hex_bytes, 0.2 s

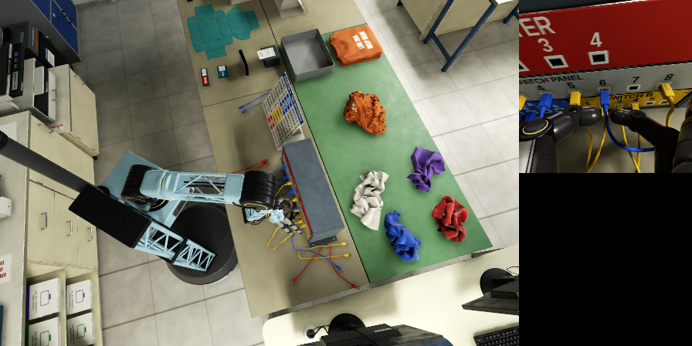R 103 1549 393, 77 60 22, 19 12 -97, 12, tips 0 -19 158, 30 124 158, 0 17 160, -30 125 157. Camera 1659, -5 93 37, 100 5 0

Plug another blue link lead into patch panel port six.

800800800800800800F598008138008008008008007DE801800800800
